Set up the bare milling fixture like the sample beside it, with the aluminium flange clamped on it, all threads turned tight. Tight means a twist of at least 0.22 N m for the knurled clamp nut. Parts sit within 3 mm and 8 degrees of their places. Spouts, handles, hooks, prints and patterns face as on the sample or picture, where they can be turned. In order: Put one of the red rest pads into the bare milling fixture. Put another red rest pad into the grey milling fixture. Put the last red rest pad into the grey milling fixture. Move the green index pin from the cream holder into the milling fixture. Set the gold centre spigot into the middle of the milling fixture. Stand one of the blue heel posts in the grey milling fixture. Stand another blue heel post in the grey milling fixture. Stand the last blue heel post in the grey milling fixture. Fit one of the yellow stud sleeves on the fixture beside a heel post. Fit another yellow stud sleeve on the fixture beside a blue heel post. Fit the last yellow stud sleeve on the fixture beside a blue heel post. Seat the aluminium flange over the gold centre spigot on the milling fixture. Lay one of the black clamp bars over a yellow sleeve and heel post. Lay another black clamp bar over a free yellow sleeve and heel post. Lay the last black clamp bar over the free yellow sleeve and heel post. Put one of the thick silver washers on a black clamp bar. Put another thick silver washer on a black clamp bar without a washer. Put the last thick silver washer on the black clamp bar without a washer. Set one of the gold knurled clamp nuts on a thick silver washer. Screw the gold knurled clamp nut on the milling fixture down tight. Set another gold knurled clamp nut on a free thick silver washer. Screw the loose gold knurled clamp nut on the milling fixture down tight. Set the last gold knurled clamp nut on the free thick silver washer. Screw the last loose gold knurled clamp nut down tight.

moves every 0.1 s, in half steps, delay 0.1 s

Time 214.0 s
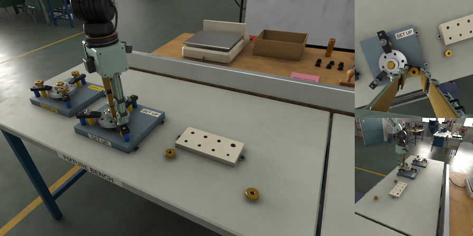C536 R445612418500600500565500424041e436445335

R500502500500416500500
R500500500500416500500
R500498500500416500500
R500500500500416500500
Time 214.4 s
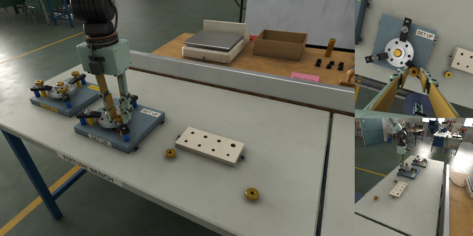C536 R445612418500600500596500474041e436445334

R500500500500416500500
R500500500500416500500
R500500500500416500500
R500500500500416500500
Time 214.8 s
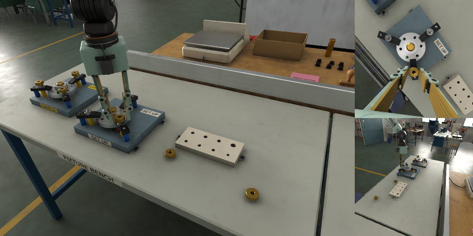C536 R445612418500600500594500533041e436445334

R500500500500416500500
R500500500500416500500
R500500500500416500500
R500500500500416500500
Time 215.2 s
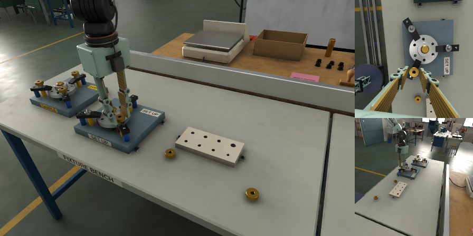C536 R445612418500600500559500581041e436445334

R500500500500416500500
R500500500500416500500
R500500500500416500500
R500500500500416500500
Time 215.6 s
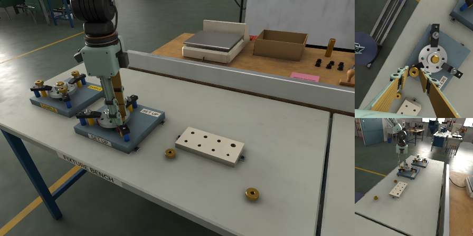C536 R445612418500600500502500600041e436445335

R500500500500416500500
R500500500500416500500
R500500500500416500500
R500500500500416500500
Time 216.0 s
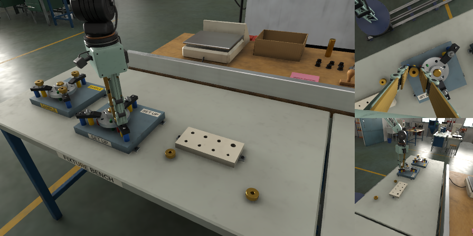C536 R445612418500600500445500584041e436445335

R500500500500416500500
R500500500500422500500
R500500500500450500500
R500500500500480500500
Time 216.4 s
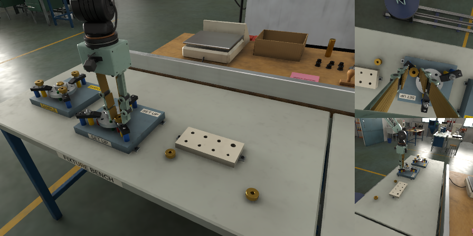C536 R445612418500600500408500539041e436445335

hold
R500500500500500500478
hold
hold
hold
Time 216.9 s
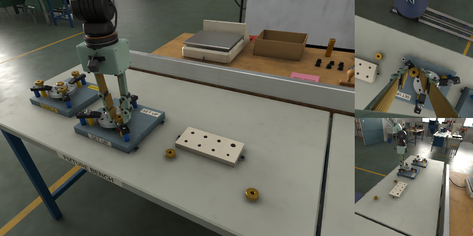C536 R445612418500600500405500530041e436445335

hold
hold
hold
hold
R500500500500536500500
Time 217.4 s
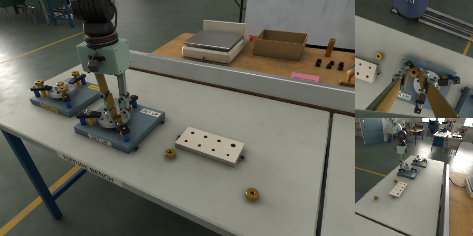C536 R445612418500600500405500530033e436445335

R500500500500570500500
R500500500500586500500
R500500500500586500500
R500500500500586500500
